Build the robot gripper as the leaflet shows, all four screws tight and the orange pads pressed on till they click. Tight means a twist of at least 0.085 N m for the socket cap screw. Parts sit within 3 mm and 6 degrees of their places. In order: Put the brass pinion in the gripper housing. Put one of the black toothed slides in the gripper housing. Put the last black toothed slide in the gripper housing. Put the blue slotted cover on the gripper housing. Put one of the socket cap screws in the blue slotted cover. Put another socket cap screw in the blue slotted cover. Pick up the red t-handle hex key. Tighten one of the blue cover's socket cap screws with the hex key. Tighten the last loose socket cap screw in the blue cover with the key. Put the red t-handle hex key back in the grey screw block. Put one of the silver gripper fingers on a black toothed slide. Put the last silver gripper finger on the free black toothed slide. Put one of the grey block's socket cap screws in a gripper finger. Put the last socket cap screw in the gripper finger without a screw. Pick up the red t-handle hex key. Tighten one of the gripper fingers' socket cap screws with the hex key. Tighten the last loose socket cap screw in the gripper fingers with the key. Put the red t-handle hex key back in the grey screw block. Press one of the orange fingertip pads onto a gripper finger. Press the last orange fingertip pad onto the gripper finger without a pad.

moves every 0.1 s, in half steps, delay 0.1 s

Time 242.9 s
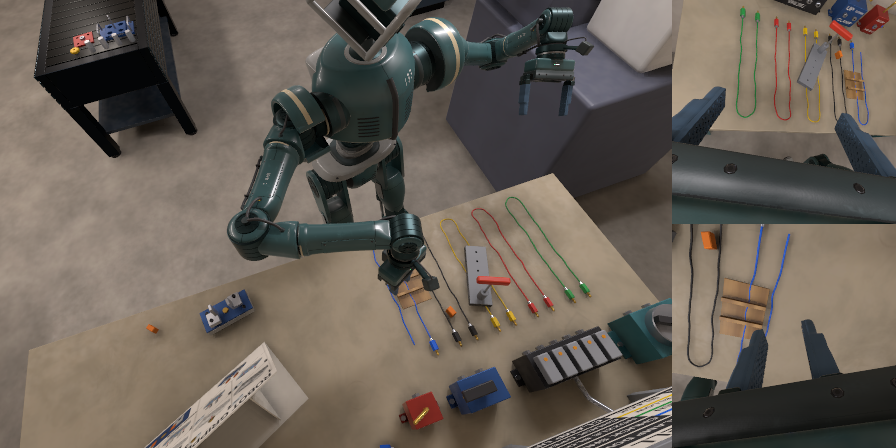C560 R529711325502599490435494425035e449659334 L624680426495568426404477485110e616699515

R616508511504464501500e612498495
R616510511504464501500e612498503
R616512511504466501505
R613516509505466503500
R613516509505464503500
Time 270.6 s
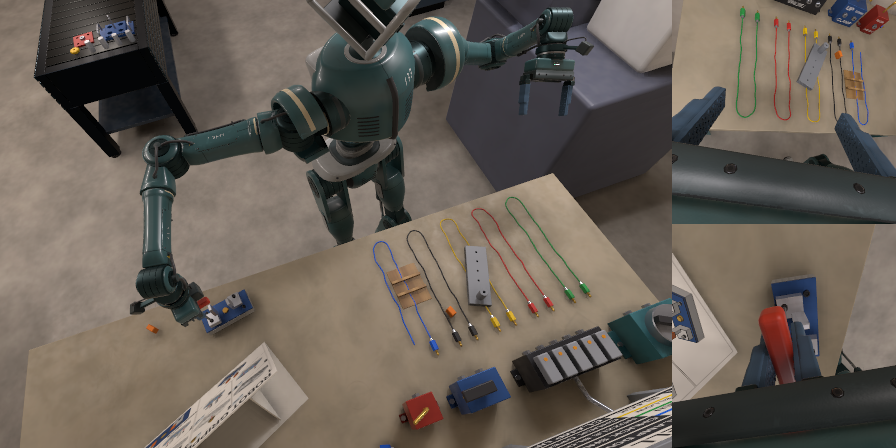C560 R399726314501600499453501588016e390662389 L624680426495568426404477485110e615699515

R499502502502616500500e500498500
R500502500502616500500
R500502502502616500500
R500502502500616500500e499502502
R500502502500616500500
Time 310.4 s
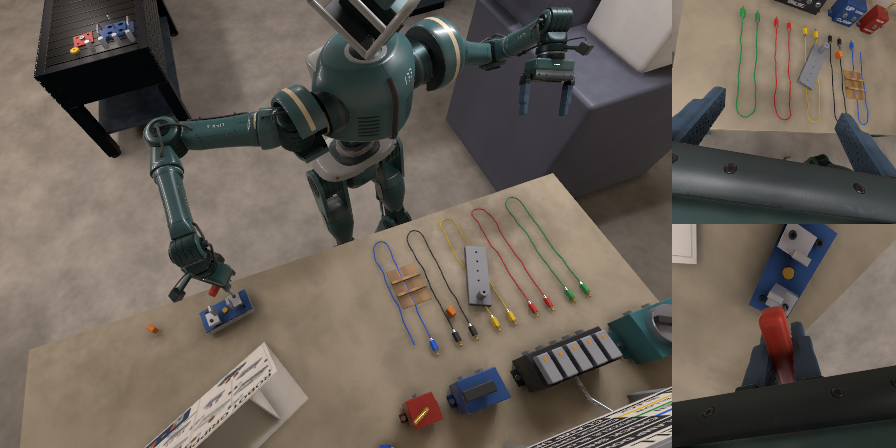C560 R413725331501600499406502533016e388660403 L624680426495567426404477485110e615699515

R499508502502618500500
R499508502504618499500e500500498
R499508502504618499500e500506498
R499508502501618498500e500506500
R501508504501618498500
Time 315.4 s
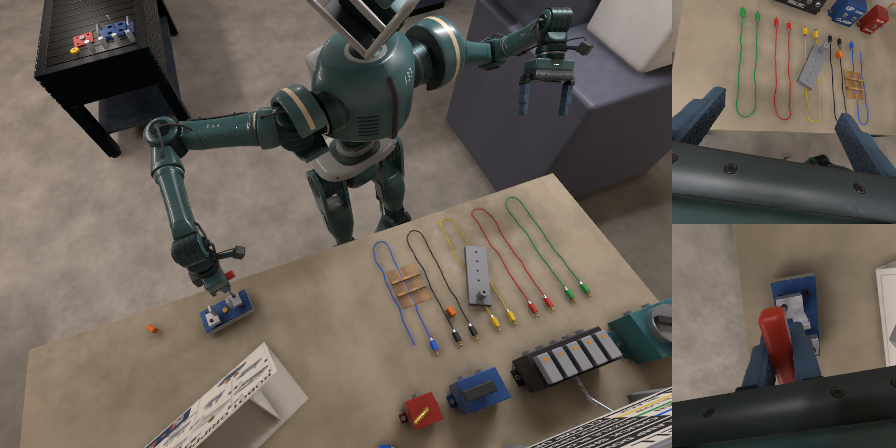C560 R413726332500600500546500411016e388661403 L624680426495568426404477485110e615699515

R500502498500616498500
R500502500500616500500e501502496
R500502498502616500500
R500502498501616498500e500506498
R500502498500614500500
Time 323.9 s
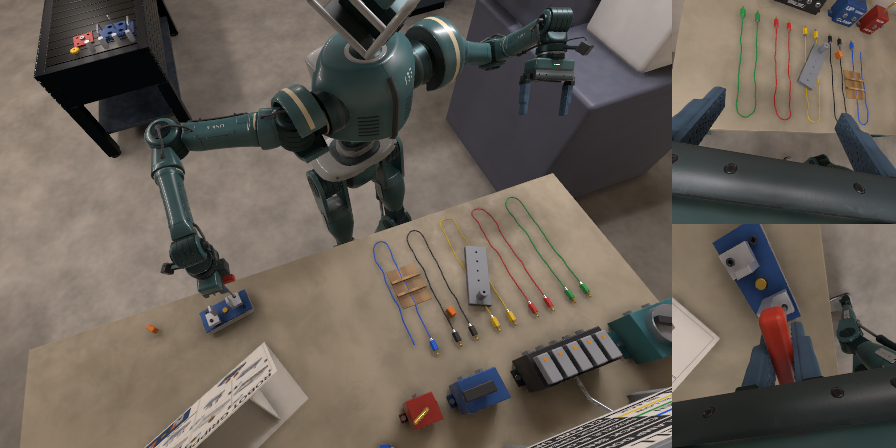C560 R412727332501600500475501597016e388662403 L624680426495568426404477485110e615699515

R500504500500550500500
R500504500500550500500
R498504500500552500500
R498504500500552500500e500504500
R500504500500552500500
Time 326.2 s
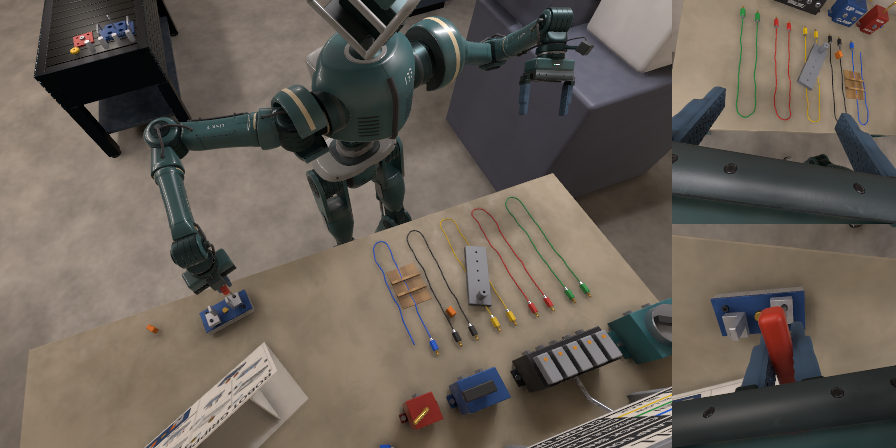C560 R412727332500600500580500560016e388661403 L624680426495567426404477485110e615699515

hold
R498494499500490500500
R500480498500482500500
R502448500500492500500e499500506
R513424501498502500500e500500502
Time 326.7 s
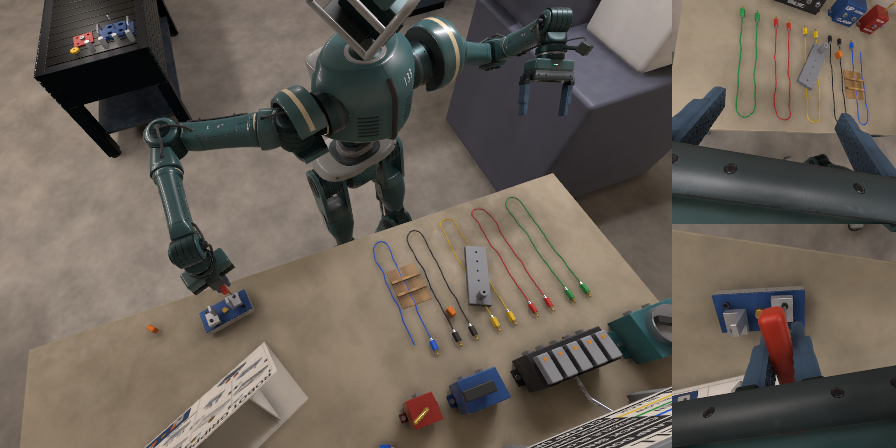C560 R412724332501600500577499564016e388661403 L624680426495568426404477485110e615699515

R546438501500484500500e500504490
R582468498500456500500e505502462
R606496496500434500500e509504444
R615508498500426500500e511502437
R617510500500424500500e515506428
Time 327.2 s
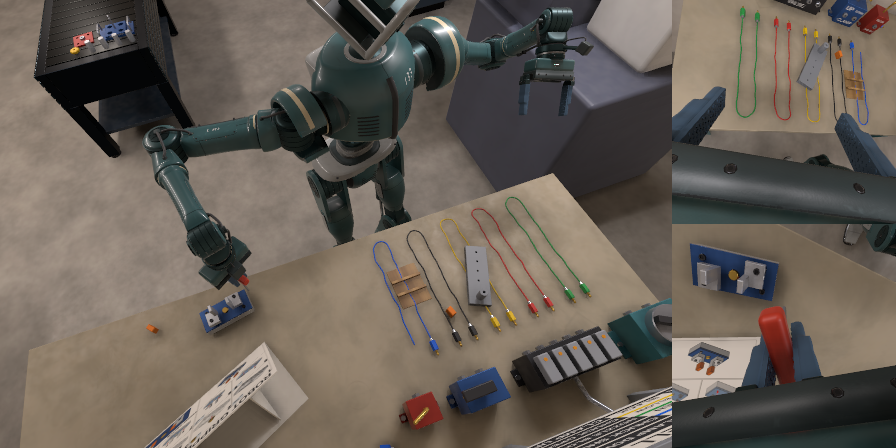C560 R430714332500600500552500585016e388661397 L624680426495568426404477485110e615699515

R619510499500422500500
R619510497500422500500
R617510498500422500500
R617508498500424498500
R617508498500424498500
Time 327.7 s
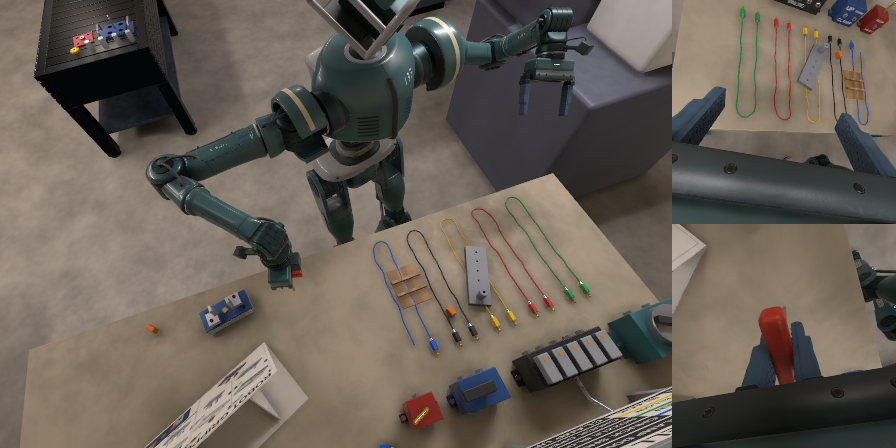C560 R460717332500600500484500599016e396662375 L624680426495568426404477485110e615699515

R619506499500424500500
R619504497500422500500
R617504498500422498500
R617504500500424498500e594506421
R617504500498424500500
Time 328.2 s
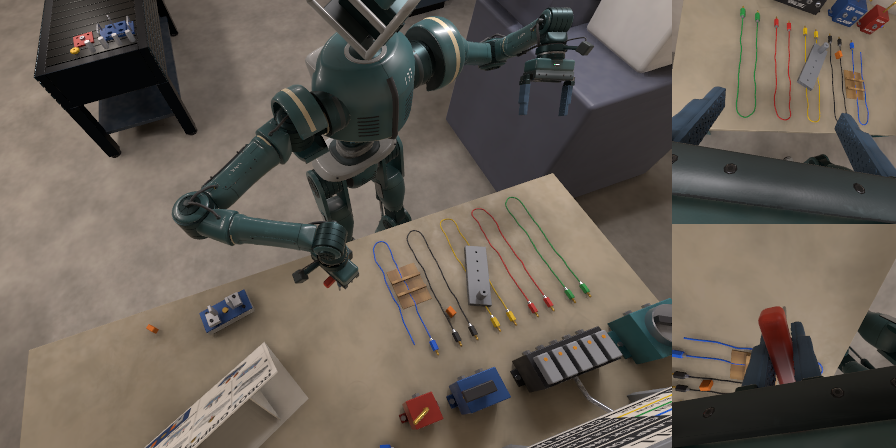C560 R491718332500600500424500565016e415666351 L624680426495568426404477485110e615699515

R617504498498424500500
R617506498500422500500
R617504498500422498500
R617504498500424498500
R617504500500424498500
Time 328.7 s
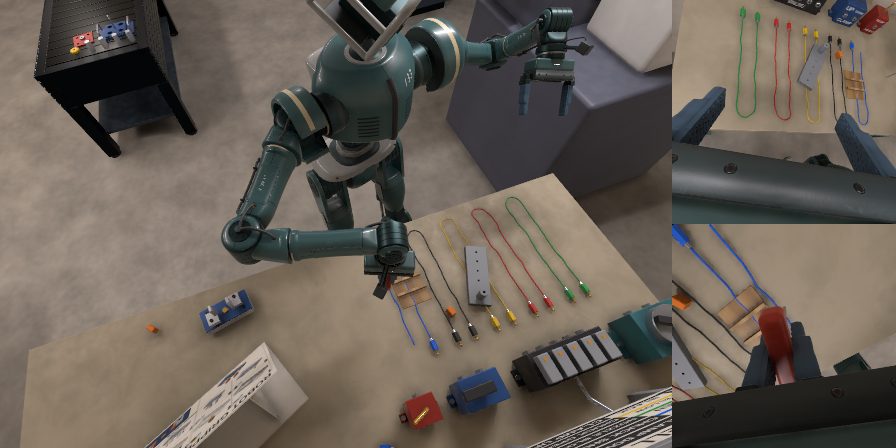C560 R522720332500600500400500501016e443667335 L624680426495568426404477485110e616699515

R617506500500422498500
R617504498498422499500
R616504496498424500500
R616504496498424500500
R617506498500424498500
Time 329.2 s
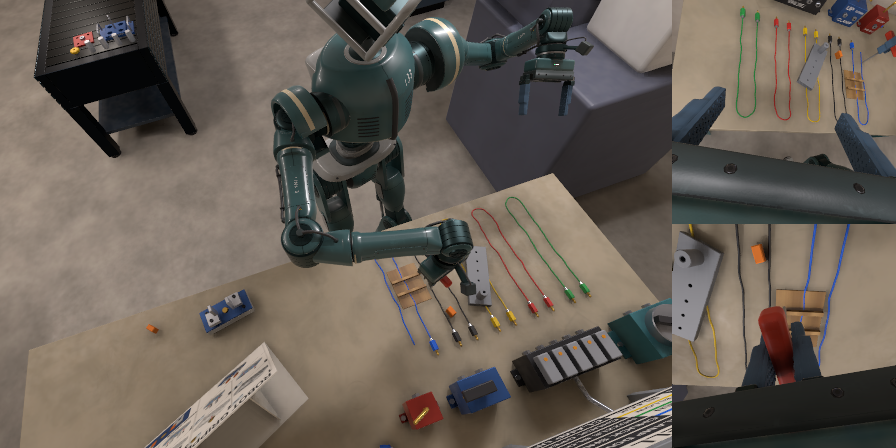C560 R549721332500600500419500441016e474668333 L624680426495568426404477485110e616699515

R617504498500422498500
R613504497498426499500
R602504495498432499500
R580502497500446498500
R555500497500462498500
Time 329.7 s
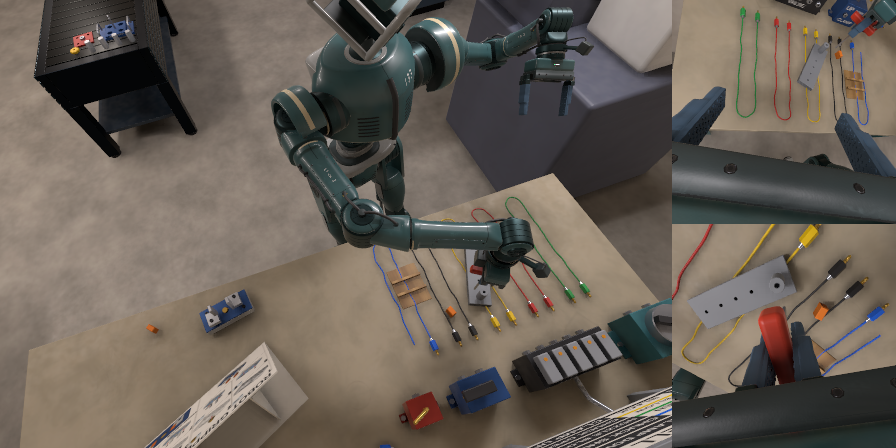C560 R579722332500600500473500404016e504667343 L624680426495568426404477485110e616699515

R528500495498482499500
R509500496498494500500
R501500498500500500500
R500500500
hold
R498504499
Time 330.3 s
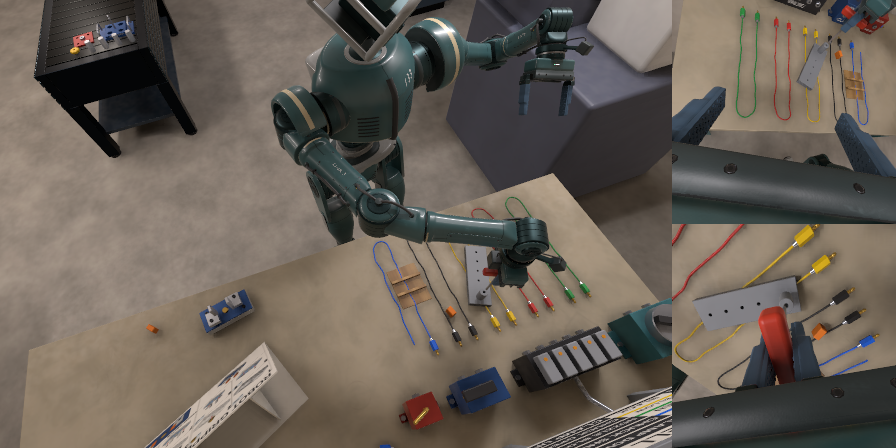C560 R586722332500600500491500400016e513667348 L624680426495568426404477485110e616699515

R498510499
R498512499
R500512500
R500512500
R500512500
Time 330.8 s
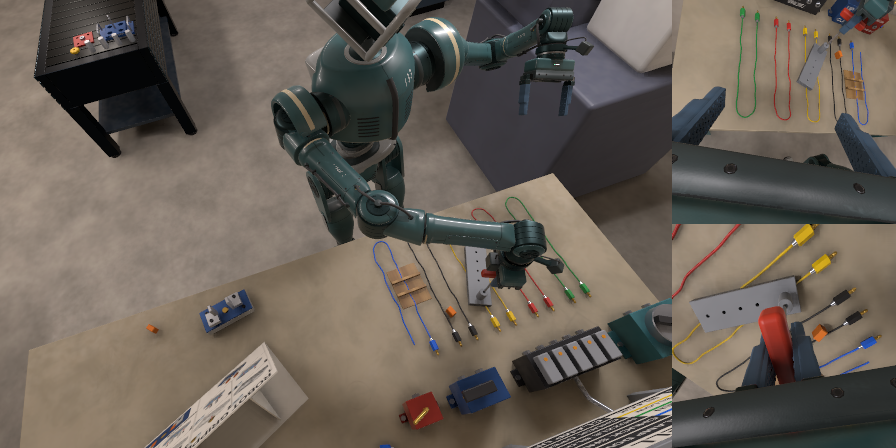C560 R586724332500600500490500400016e512668348 L624680426495568426404477485110e616699515

R500512500
R500500500
hold
hold
hold
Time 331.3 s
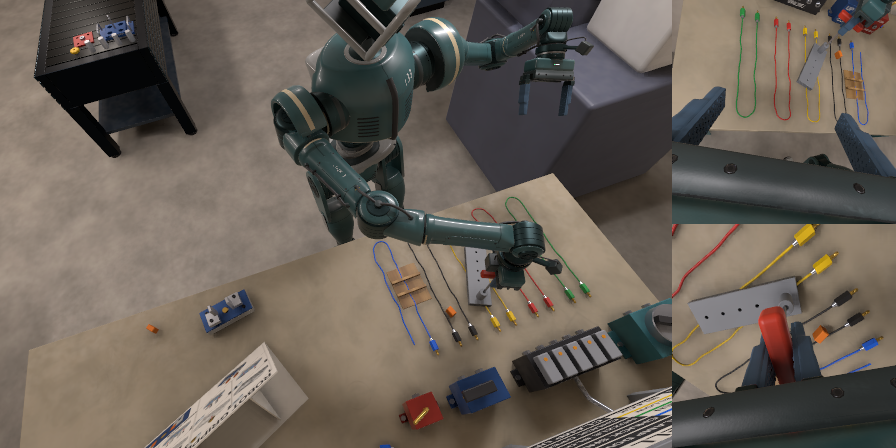C560 R586726332500600500490500400016e512669348 L624680426495568426404477485110e616699515

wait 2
R500498500
R500488498
R500478498500498500500
R500482498
hold
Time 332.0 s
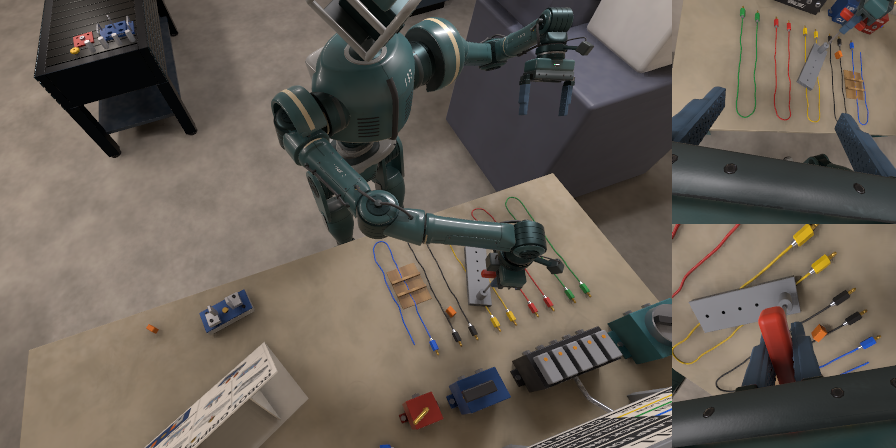C560 R586724332500600500491500400016e512668348 L624680426495568426404477485110e616699515

hold
hold
R500502502
R500506502
R500510502
R500510500500502500500
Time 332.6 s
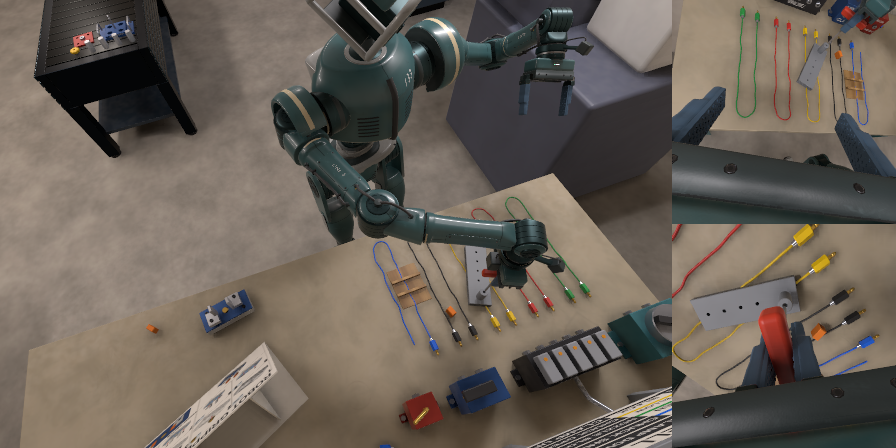C560 R586723332500600500491500400016e512668348 L624680426495568426404477485110e616699515

R500510500
R500512500
R500512500
R500512500
hold
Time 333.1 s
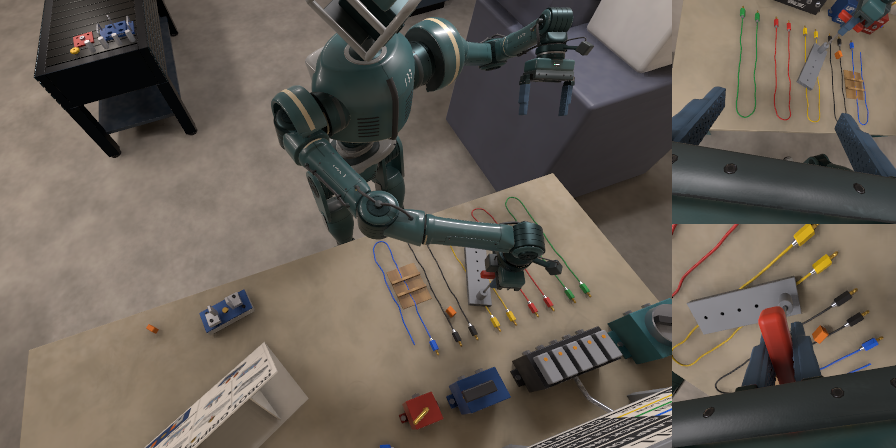C560 R586726332500600500490500400016e512669348 L624680426495568426404477485110e616699515

hold
R500500502
hold
hold
R500518500
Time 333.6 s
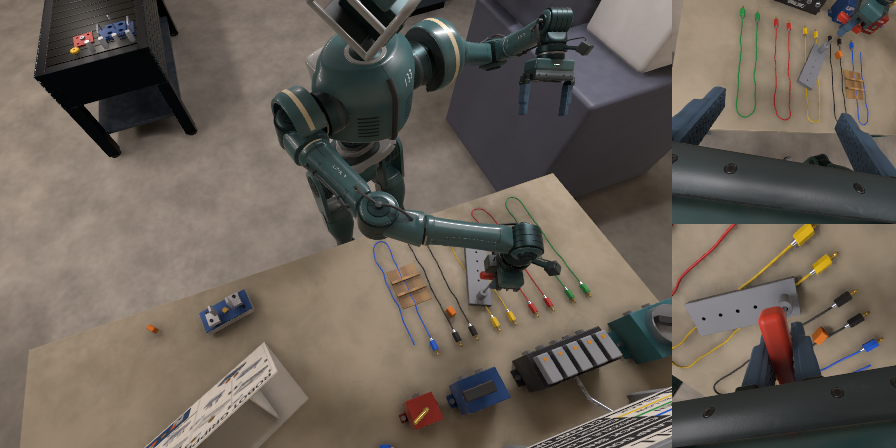C560 R586727332500600499490499400016e512669348 L624680426495568426404477485110e616699515

R500536500
R500544500
R500536500
R500522502
hold
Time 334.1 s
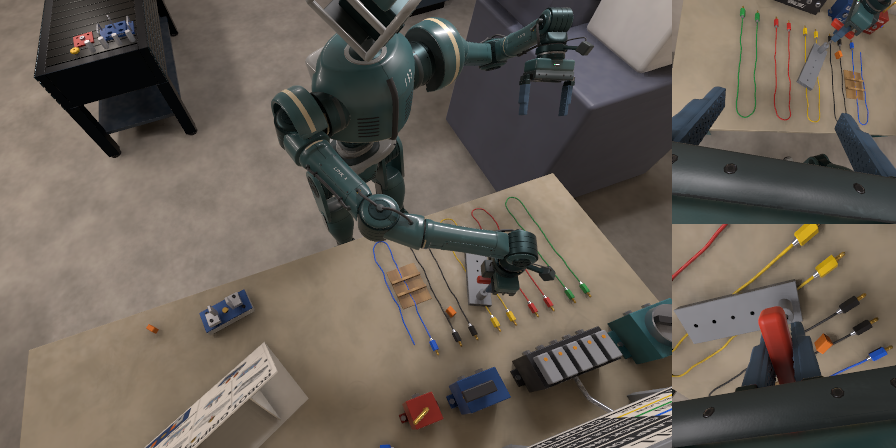C560 R586735332500600500490500400016e513673349 L624680426495568426404477485110e616699515

hold
R500500502500500500515
R500500502500500500513
hold
R500500498
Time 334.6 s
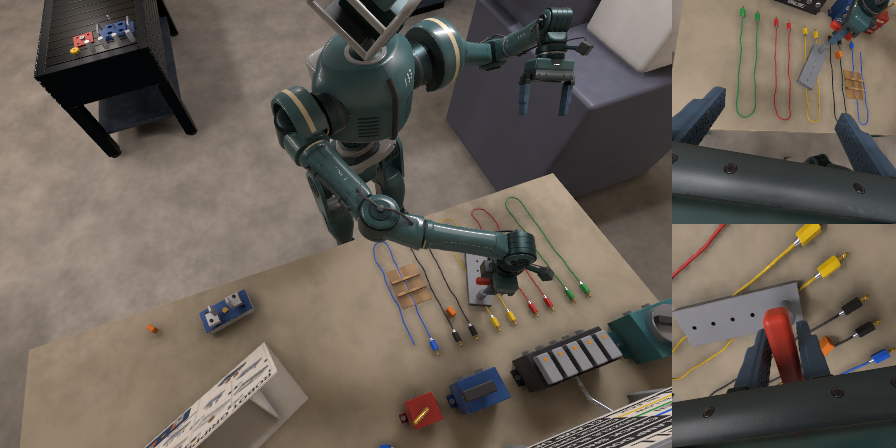C560 R586736332500600499490499400029e513674349 L624680426495568426404477485110e616699515

hold
hold
hold
R500476500
R500450500
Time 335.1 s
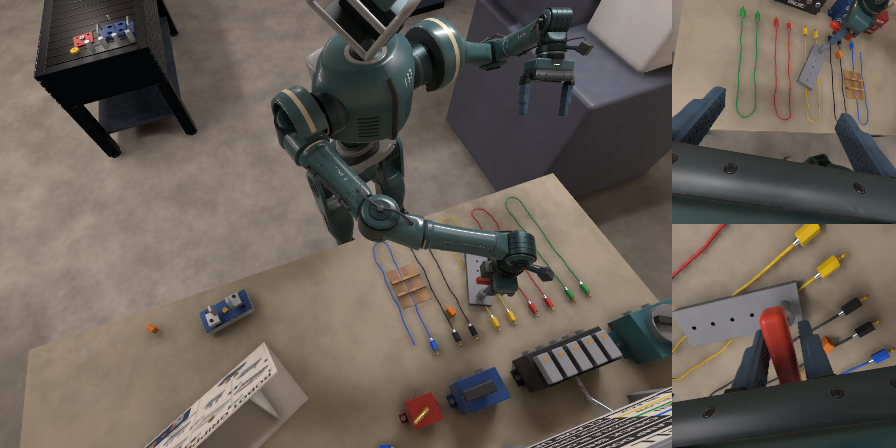C560 R586735332500600500490500400029e513674349 L624680426495568426404477485110e616699515

R498426499500498498500
R496414499501496496500
R486404493502488491500
R474404486506476484506
R455416476507460471500
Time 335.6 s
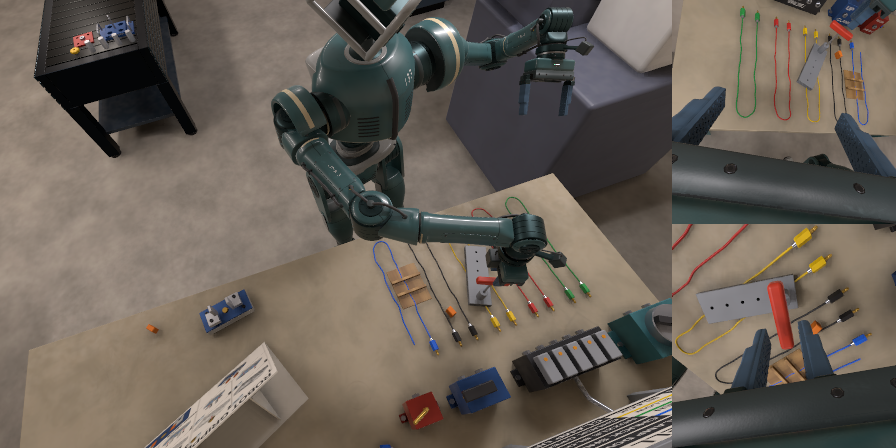C560 R585717331504600500494500400029e509665346 L624680426495568426404477485110e616699515

R441438469511448462507
R434486467513442460500
R437534470511444460500
R454578479507460471500
R472600486506476482500
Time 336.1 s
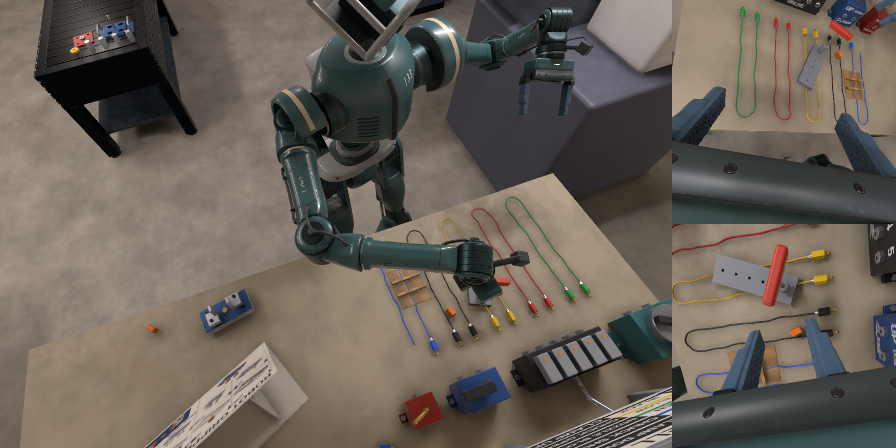C560 R569709323533593518542502409042e481668334 L624680426495567426404477485110e616699515

R482614494503482489500
R484614494504486491500
R484610492502486491500
R484600492502488491500
R488578495501490494500
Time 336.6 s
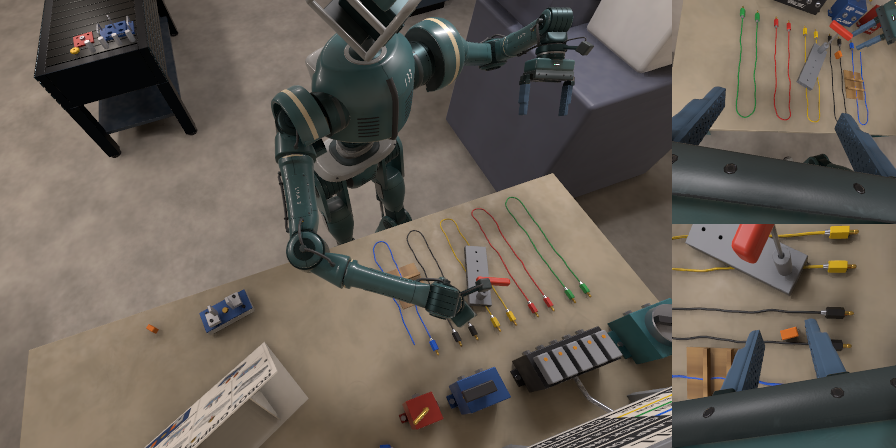C560 R565737321539588527555500417042e474684335 L624680426495568426404477485110e616699515

R493552496501494496500
R498526499
hold
hold
hold
R502516501
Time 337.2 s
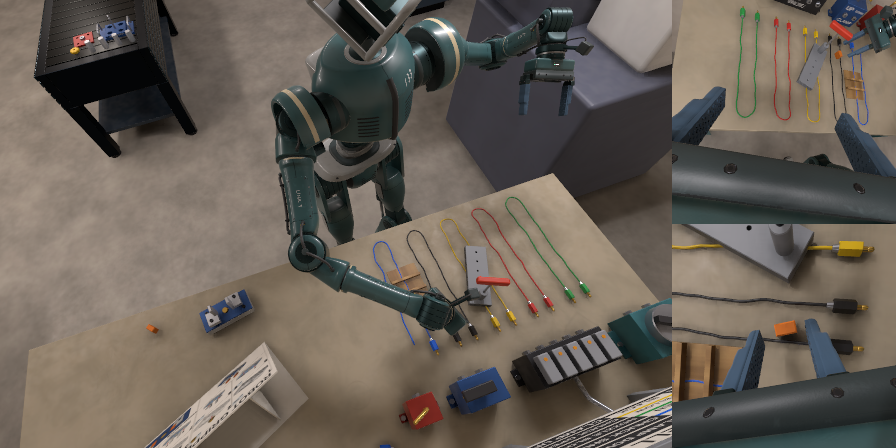C560 R563747321541587529558499419042e473690337 L624680426495568426404477485110e616699515

R505530505
R508536506
R508530506
R505528505
R505524503
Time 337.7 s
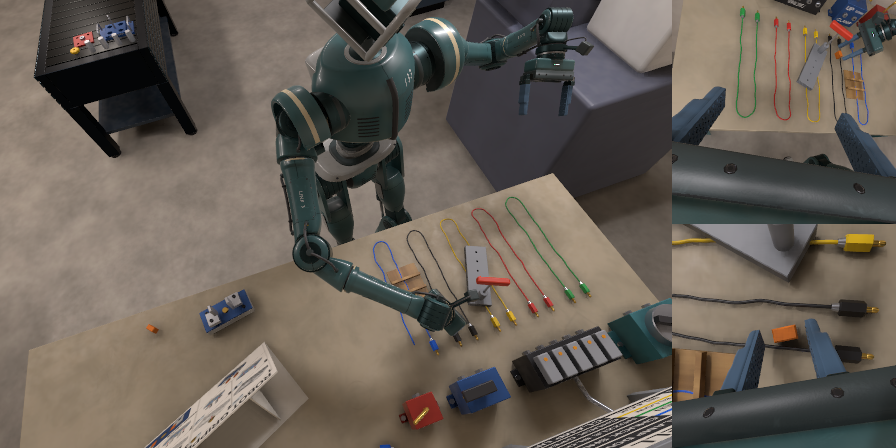C560 R565753322541587529558499419042e475693338 L624680426495568426404477485110e616699515

hold
R500504502
hold
R500500500500498500460
R500500498500498500460
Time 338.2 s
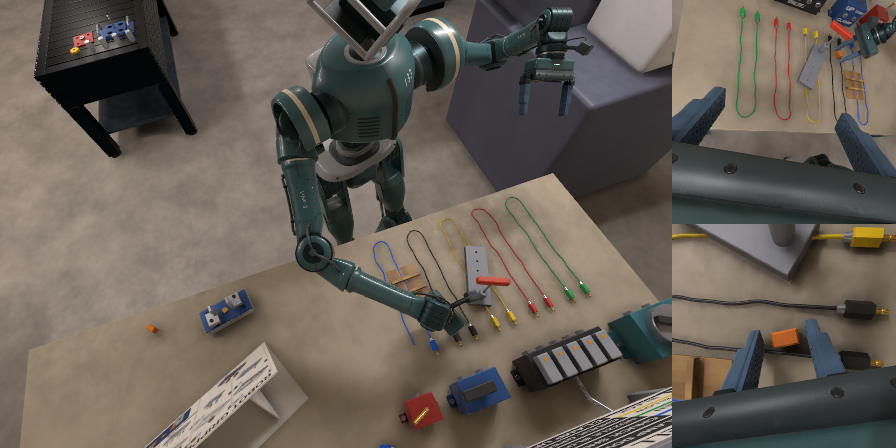C560 R565756322541587529558499419042e476694339 L624680426495568426404477485110e616699515

R500500500500500500464
R500500500
R500500500
hold
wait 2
R498480499500502500500
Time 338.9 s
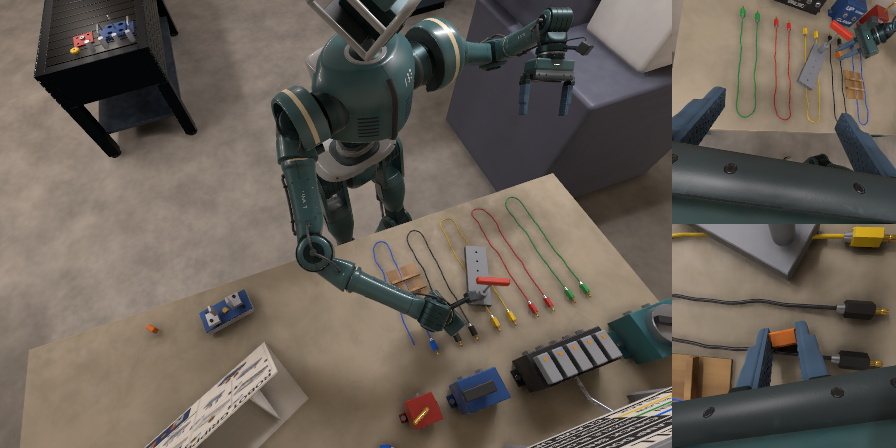C560 R565756322541587529559499419023e476694339 L624680426495568426404477485110e616699515

R493458496500506500500
R471444484500518498500
R446444474500534498500
R424440461502546500500
R413438456502554500500
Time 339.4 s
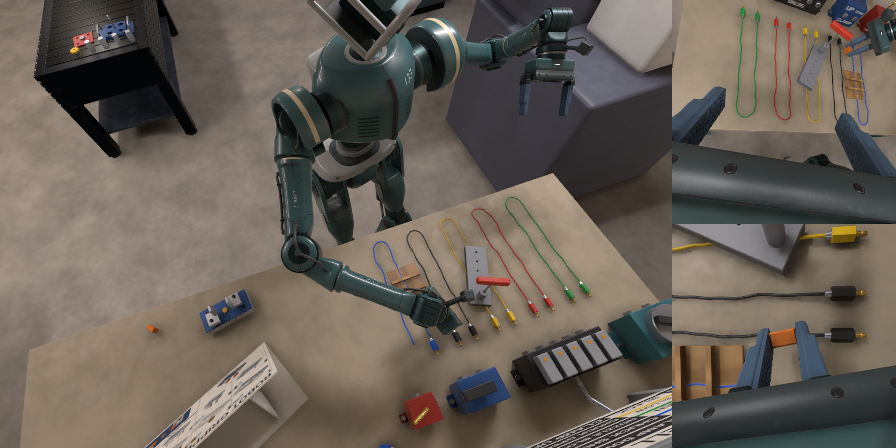C560 R559746319545587523547499412023e466690337 L624680426495568426404477485110e616699515

R408438455502558500500
R405442457500558500500
R401446458500560500500
R396450462501564498500
R390458470501568498500
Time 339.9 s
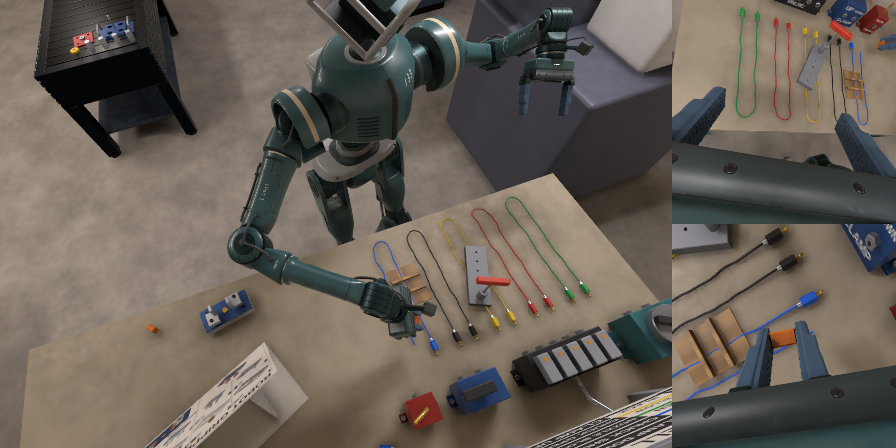C560 R535731307550586498498499400023e439681339 L624680426495567426404477485110e616699515

R385468475502570500500
R382478482502572500500
R377486487502574500500
R375492494500576500500
R374496498500576500500
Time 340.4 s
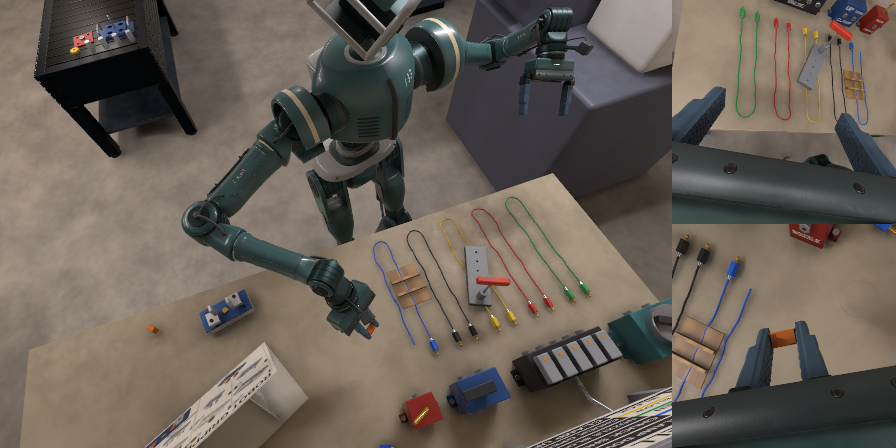C560 R505723301540586469439500421023e415672351 L624680426495567426404477485110e616699515

R373500502502576500500
R373502504502574500500
R373504511502576500500
R372506517502576500500
R374506525500574500500
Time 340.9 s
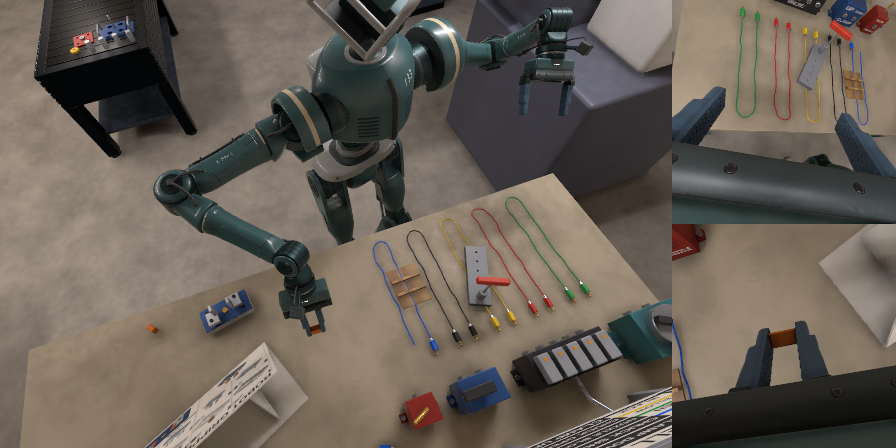C560 R472723302512586451403501477023e401663366 L624680426495568426404477485110e616699515

R376508531500574500500e475478549
R378512538502574500500
R381514544502572500500
R383516552502570501500
R386516557500568500500
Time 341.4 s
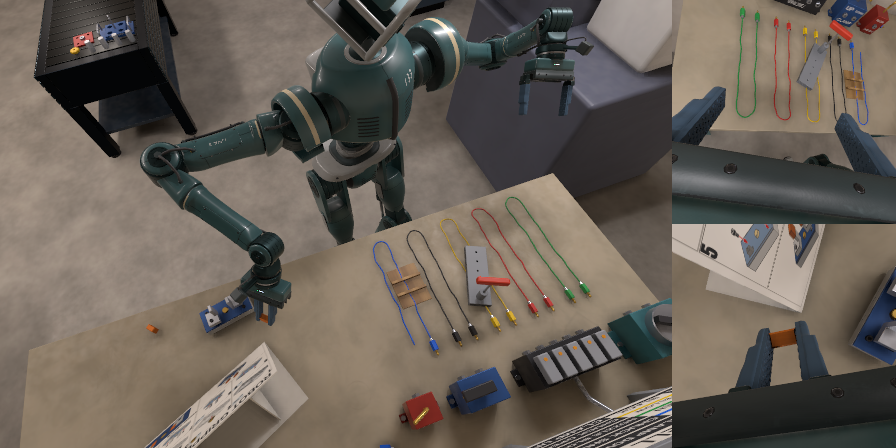C560 R440725310480587454409501542023e394656380 L624680426495568426404477485110e616699515

R393518559500566500500
R403518559500560500500
R425514545502548500500
R448510533502532500500e495496522
R473506517500518500500
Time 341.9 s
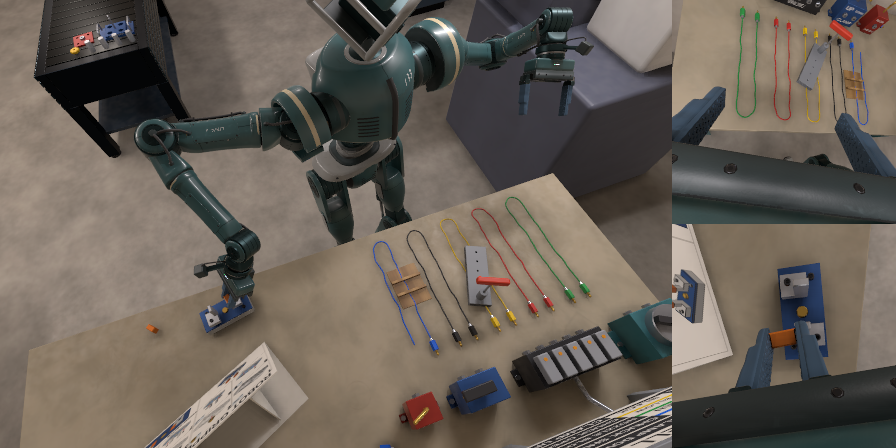C560 R414730324459587472444501583023e391649391 L624680426495568426404477485110e616699515

hold
hold
hold
hold
hold
R500504500
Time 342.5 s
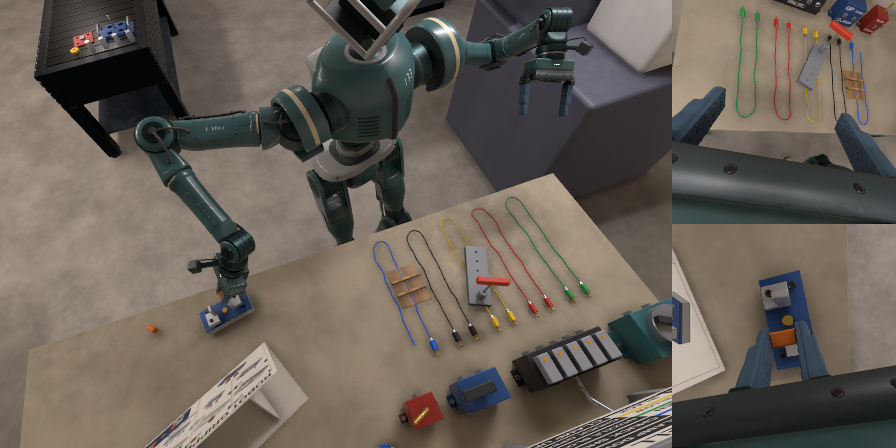C560 R410730326457587475451501587023e391649392 L624680426495568426404477485110e615699515

R500510500
R500512498
R500512500502500501500
R500512500
R500512500500500500500
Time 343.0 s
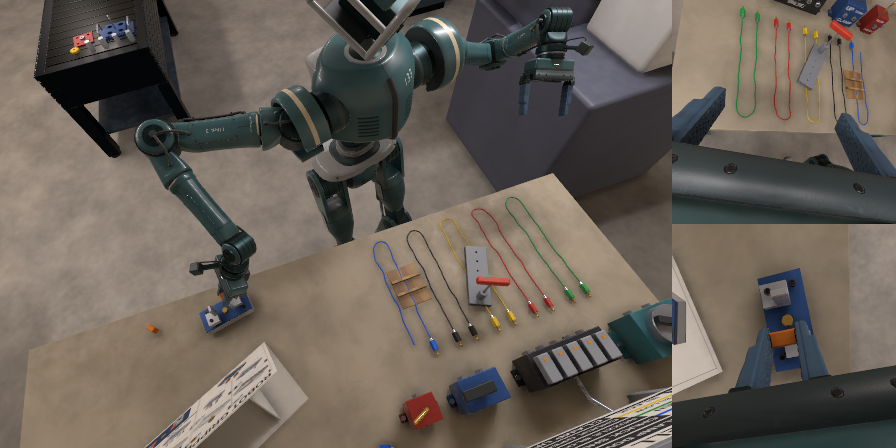C560 R410733326457587476451500587023e391650391 L624680426495568426404477485110e615699515

R500512500
R500512500
R500514500
R499518502
R499520502
